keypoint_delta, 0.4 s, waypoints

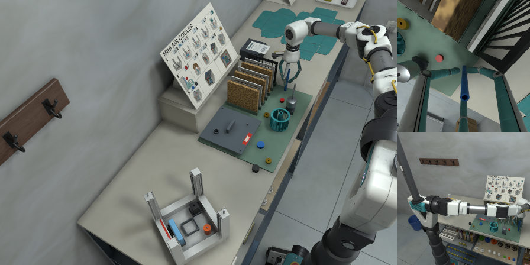R 364 1146 1235, 0 100 0, 45 0 89, 20, tips 0 -18 199, 14 8 199, -13 7 200. Base. Camera 1217, -5 78 63, 100 7 0

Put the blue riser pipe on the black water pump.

R500508500506500510494500490t500507500i494496500m503499500 B500500500
